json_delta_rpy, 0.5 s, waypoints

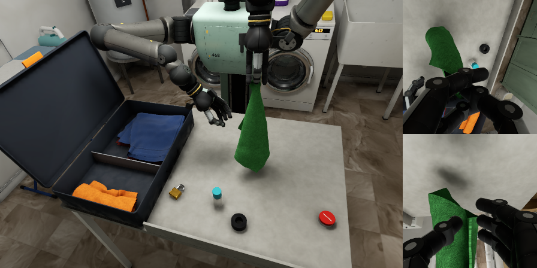R 422 52 213, 0 62 -78, -100 0 -1, 17, tips 0 -19 144, 23 16 146, 0 16 146, -23 17 146. L 462 176 429, 34 6 -94, 92 17 34, 0, tips 0 -4 141, 23 12 140, 0 -17 150, -23 12 140. Base. Camera 1106 271 853, -65 -30 -70, -32 94 -10

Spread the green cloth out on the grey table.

{"right": {"position": {"x": -2.9, "y": 8.8, "z": -1.7}, "rotation": {"roll": 1.2, "pitch": 0.1, "yaw": 0.0}, "thumb": {"thumb_x": 0.0, "thumb_y": 0.0, "thumb_z": 1.1}, "index": {"index_x": 0.0, "index_y": 0.4, "index_z": 0.5}, "middle": {"middle_x": 0.0, "middle_y": 0.7, "middle_z": 0.9}, "ring": {"ring_x": 0.0, "ring_y": 0.1, "ring_z": 1.0}}, "left": {"position": {"x": 0.0, "y": 0.0, "z": 0.1}, "thumb": {"thumb_x": 0.0, "thumb_y": -15.9, "thumb_z": -11.2}, "index": {"index_x": 0.0, "index_y": -0.7, "index_z": 0.0}, "middle": {"middle_x": 0.0, "middle_y": 27.5, "middle_z": -11.1}, "ring": {"ring_x": 0.0, "ring_y": -0.1, "ring_z": 0.3}}, "base": {"forward": 0.0, "left": 0.1, "turn_left": 0.0}}
